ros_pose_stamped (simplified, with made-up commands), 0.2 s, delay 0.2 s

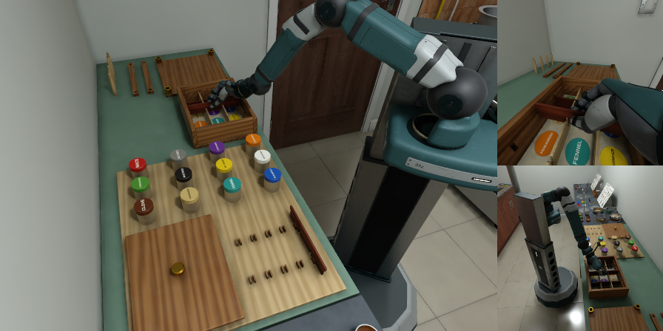R -124 -701 74, 31 -59 -75, -83 -55 8, 2, tips 15 36 124, 24 53 125, 6 54 125. Base. Camera 819 -223 767, -68 -24 -70, -34 94 1
pose: {position: {x: -0.1243, y: -0.7008, z: 0.0739}, orientation: {x: 0.829, y: -0.432, z: 0.293, w: 0.201}}
gripper: {position: 0.0025}
thumb: {thumb_x: 0.0148, thumb_y: 0.0363, thumb_z: 0.1237}
index: {index_x: 0.0239, index_y: 0.0535, index_z: 0.1254}
middle: {middle_x: 0.0060, middle_y: 0.0541, middle_z: 0.1248}
base: {forward: 0.0000, left: 0.0000, turn_left: 0.000}

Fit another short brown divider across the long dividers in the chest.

pose: {position: {x: -0.1251, y: -0.7008, z: 0.0608}, orientation: {x: 0.829, y: -0.432, z: 0.293, w: 0.201}}
gripper: {position: 0.0004}
thumb: {thumb_x: 0.0152, thumb_y: 0.0390, thumb_z: 0.1229}
index: {index_x: 0.0235, index_y: 0.0519, index_z: 0.1249}
middle: {middle_x: 0.0059, middle_y: 0.0527, middle_z: 0.1241}
base: {forward: 0.0003, left: 0.0000, turn_left: 0.000}
